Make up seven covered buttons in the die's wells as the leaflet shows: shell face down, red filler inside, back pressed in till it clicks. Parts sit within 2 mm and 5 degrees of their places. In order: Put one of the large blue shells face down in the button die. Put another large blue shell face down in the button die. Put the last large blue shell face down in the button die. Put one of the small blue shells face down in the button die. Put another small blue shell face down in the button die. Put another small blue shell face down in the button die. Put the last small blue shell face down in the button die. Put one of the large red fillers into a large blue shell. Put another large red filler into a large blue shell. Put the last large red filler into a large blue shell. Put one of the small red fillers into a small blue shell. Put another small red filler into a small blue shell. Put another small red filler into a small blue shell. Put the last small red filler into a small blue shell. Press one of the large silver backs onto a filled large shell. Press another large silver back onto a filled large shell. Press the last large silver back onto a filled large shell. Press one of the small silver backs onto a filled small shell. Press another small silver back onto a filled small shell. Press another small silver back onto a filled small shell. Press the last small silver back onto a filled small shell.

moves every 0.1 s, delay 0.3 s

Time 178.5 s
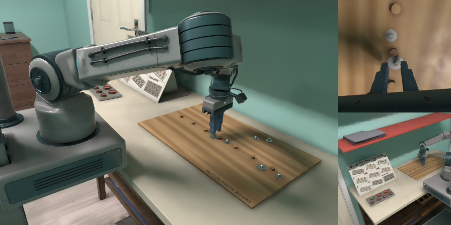C525 R542614455500600500428500431021e516522378

R499510500
R499509500
R499506500
R500502500
hold
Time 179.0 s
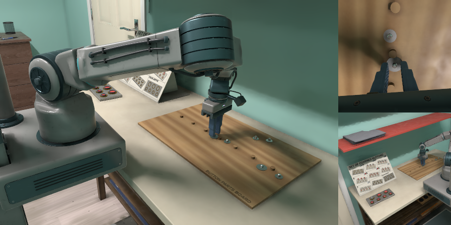C525 R542616455500600500428500431021e516523378

hold
R500500500500500500480
hold
hold
hold
R500499500
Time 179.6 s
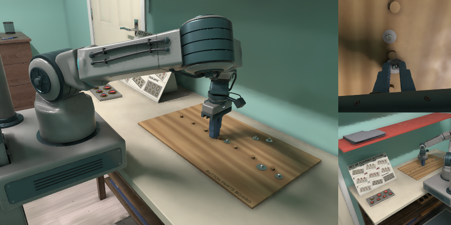C525 R541617455500600500428500431007e517524379

R500494500
R499488502
R494482509500495500500e499493504
R488481519500490500500e502494512
R481484532500485500500e506495522
